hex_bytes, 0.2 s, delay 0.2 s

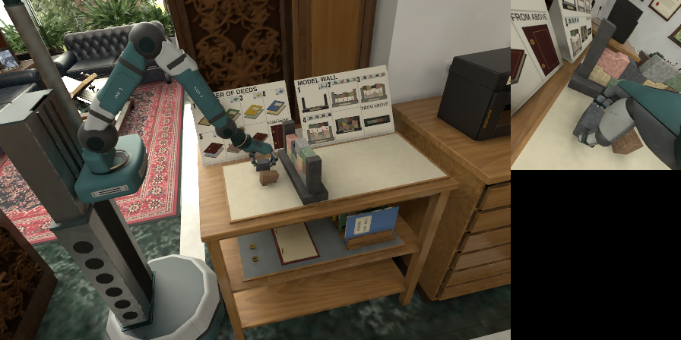R -40 685 978, 1 98 20, 100 0 -3, 47, tips 16 12 125, 24 74 125, 6 74 126. Base. Camera 733, -6 59 81, 99 11 0

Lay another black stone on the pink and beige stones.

80A7FE8028136AF639AA580080080080080080080180E801800800800
